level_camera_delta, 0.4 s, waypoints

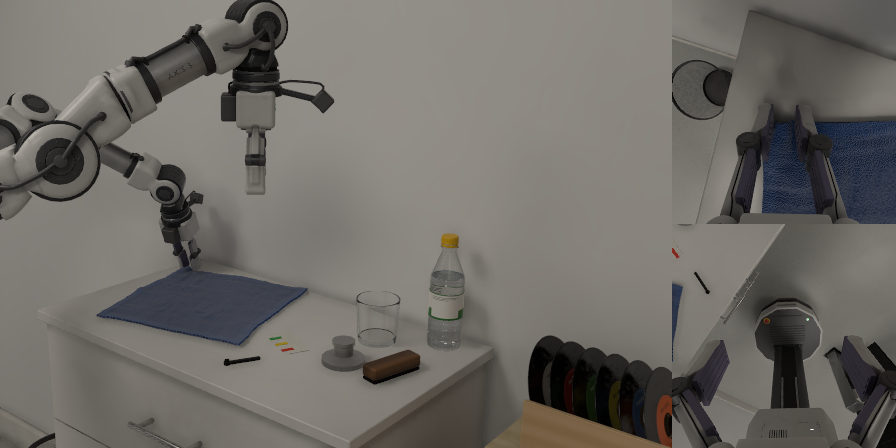R -105 288 1182, 0 100 0, 7 0 -100, 96. L -322 652 1904, 14 93 33, 92 0 -39, 20. Camera 672, 1 28 96, 100 -2 0

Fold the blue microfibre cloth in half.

R500500501500500500500 L509503497500500500486
